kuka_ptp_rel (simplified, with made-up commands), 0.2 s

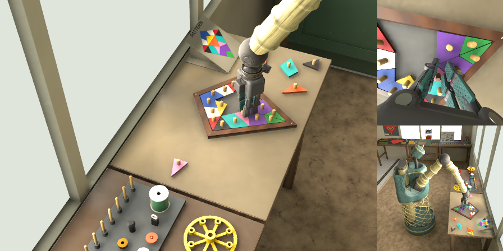R joints 146 14 -15 116 -5 -28 125, 630 -425 38, 0 0 -100, -63 78 0, 18. Torso joints 478. Base. Camera 523 787 1281, 16 -65 -74, -97 -23 -2

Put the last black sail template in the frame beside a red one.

PTP_REL {A1 0.41, A2 -0.15, A3 -0.06, A4 0.11, A5 0.06, A6 -0.30, A7 -0.02}
